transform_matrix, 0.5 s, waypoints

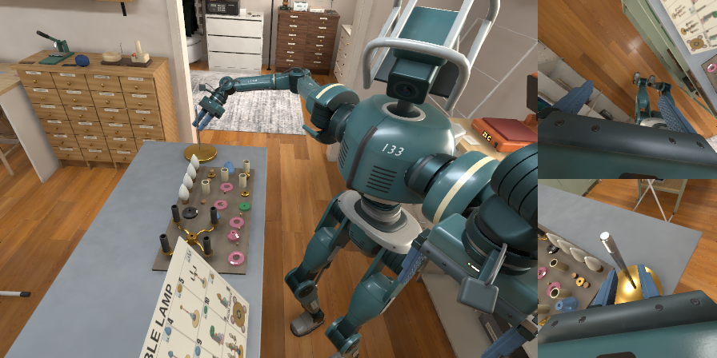R 296 -701 145, 74 10 -66, 14 -99 0, 35. L 370 348 401, 0 0 -100, 0 -100 0, 110. Base. Camera 689 382 763, -46 -64 -62, -84 55 5
right matrix: 0.656 0.136 0.742 0.296 0.090 -0.991 0.103 -0.701 0.749 -0.001 -0.663 0.145; gripper: 0.035
left matrix: 1.000 0.001 0.001 0.370 0.001 -1.000 0.000 0.348 0.001 0.000 -1.000 0.401; gripper: 0.110
base: 0.000 0.000 0.000

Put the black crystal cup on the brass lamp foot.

right matrix: 0.657 0.137 0.742 0.216 0.089 -0.991 0.104 -0.717 0.749 -0.002 -0.663 0.184
left matrix: 1.000 0.001 0.001 0.370 0.001 -1.000 0.000 0.348 0.001 0.000 -1.000 0.402
base: 0.000 -0.001 -0.001
